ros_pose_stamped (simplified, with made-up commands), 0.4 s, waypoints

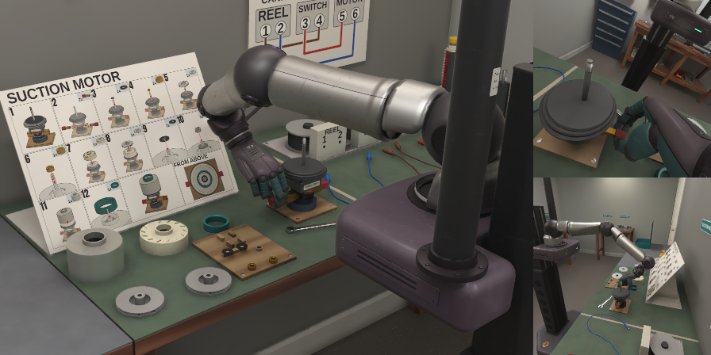R 567 -77 46, -6 -26 -96, -100 8 4, 10, tips 14 33 124, 23 57 125, 6 59 125, -10 43 56, -22 42 51. Base. Camera -594 898 808, 70 -57 -43, -63 -78 2
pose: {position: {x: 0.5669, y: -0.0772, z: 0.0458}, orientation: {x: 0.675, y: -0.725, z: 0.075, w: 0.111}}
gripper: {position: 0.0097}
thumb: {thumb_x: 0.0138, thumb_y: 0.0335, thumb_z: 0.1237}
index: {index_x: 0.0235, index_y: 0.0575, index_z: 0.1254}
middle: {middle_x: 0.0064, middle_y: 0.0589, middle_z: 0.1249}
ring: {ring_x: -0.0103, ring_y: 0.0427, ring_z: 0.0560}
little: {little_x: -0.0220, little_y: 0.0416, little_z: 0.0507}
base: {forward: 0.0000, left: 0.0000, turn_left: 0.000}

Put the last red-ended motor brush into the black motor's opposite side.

pose: {position: {x: 0.5669, y: -0.0836, z: 0.0452}, orientation: {x: 0.675, y: -0.725, z: 0.077, w: 0.112}}
gripper: {position: 0.0000}
thumb: {thumb_x: 0.0169, thumb_y: 0.0493, thumb_z: 0.1183}
index: {index_x: 0.0220, index_y: 0.0494, index_z: 0.1225}
middle: {middle_x: 0.0055, middle_y: 0.0509, middle_z: 0.1214}
ring: {ring_x: -0.0104, ring_y: 0.0430, ring_z: 0.0559}
little: {little_x: -0.0212, little_y: 0.0408, little_z: 0.0512}
